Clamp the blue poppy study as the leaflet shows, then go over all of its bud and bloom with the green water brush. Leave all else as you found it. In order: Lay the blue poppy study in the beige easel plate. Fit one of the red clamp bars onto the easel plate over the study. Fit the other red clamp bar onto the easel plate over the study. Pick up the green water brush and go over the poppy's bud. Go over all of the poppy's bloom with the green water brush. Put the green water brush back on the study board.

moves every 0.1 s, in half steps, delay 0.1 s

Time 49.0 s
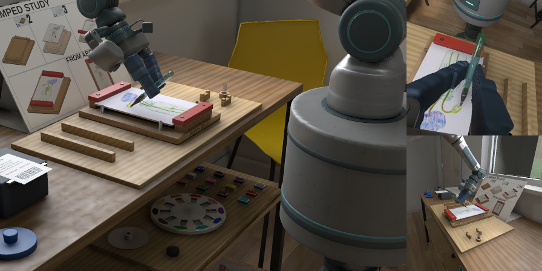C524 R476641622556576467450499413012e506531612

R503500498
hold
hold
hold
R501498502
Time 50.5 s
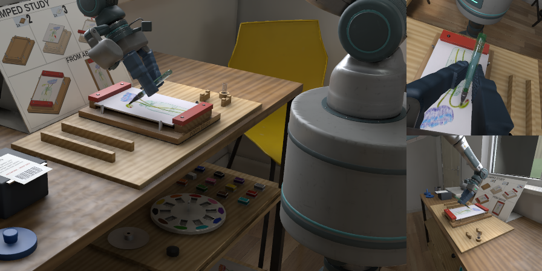C524 R475641627555577468450499413012e506533614

R510498494
R512498489
R510498485
R508498486
R505498485
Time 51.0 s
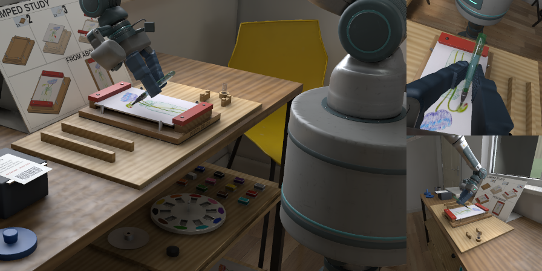C524 R476641625555577468450500413012e507531613

R504498486
R502498487
R499500491
R498498497
R498498501
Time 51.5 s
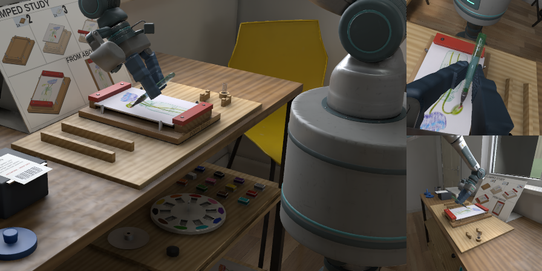C524 R476642622555577468450500413012e506531612

R500498507
R501500513
R500500516
R500498512
hold
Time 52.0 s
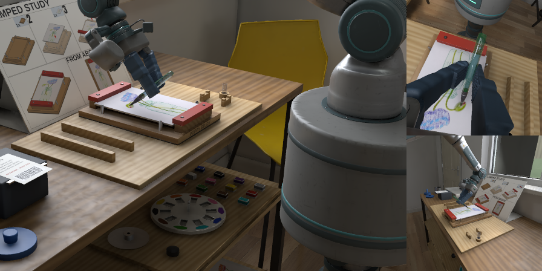C524 R475641625555577468450499413012e506532613

hold
hold
R502488503
R501482511
R499486523
R496496532
